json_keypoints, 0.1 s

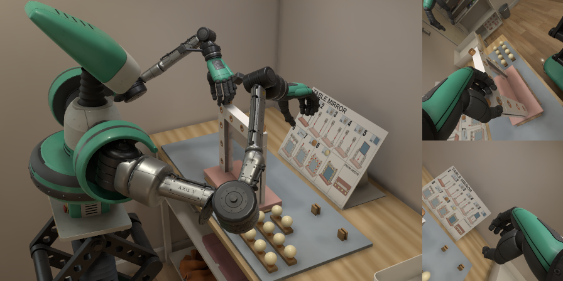R 556 -177 418, 33 -1 -94, 89 33 31, 37, tips 15 21 124, 21 73 126, 4 72 126, -13 73 121, -27 75 109. L 491 211 325, 2 0 -100, -1 100 0, 33, tips 15 -23 124, 21 -71 125, 4 -70 125, -12 -72 122, -27 -74 109. Base. Camera -149 -1183 1026, 35 80 -49, 91 -41 -2
{"right": {"points": [516.2, -175.1, 531.2, 531.1, -186.0, 409.3, 581.4, -167.1, 426.9], "thumb": [15.1, 20.9, 124.4], "index": [20.6, 72.8, 125.7], "middle": [4.2, 72.1, 125.6], "ring": [-12.9, 72.5, 121.4], "little": [-27.4, 74.6, 108.8]}, "left": {"points": [488.5, 211.3, 444.8, 490.4, 237.5, 324.8, 491.0, 184.3, 325.0], "thumb": [15.3, -22.6, 124.5], "index": [21.3, -71.1, 125.4], "middle": [4.1, -70.4, 125.2], "ring": [-12.4, -72.1, 121.8], "little": [-27.2, -73.7, 109.2]}, "base": [0.0, 0.0, 0.000]}

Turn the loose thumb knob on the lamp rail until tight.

{"right": {"points": [517.5, -176.2, 530.4, 532.4, -187.0, 408.5, 582.6, -168.1, 426.0], "thumb": [14.8, 21.2, 124.8], "middle": [4.3, 72.0, 125.6], "ring": [-12.9, 72.4, 121.4], "little": [-27.3, 75.1, 109.7]}, "left": {"points": [534.2, 206.7, 444.5, 535.7, 233.0, 324.4, 536.2, 179.7, 324.6], "thumb": [15.2, -22.7, 124.5], "index": [21.1, -71.8, 125.4], "middle": [4.2, -71.1, 125.5], "ring": [-12.8, -70.3, 121.4], "little": [-27.2, -73.9, 109.2]}, "base": [0.1, -0.1, -0.001]}
